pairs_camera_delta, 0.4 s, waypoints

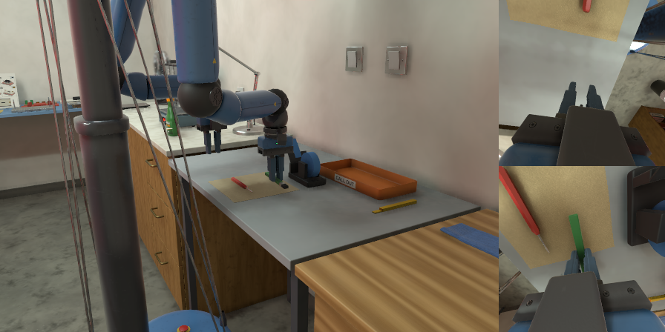R 80 31 1224, 3 96 28, 94 -12 31, 13. L -127 -57 1428, 3 96 28, -90 14 -41, 24. Base. Camera 426, -2 -96 -28

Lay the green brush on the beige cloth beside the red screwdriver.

R: position x=-66 y=-9 z=+59 rotation rx=+0.1 ry=-5.9 rz=-1.2 grip=-13 | L: position x=+0 y=+0 z=+0 | base forward=+0 left=+0 turn_left=+0.0
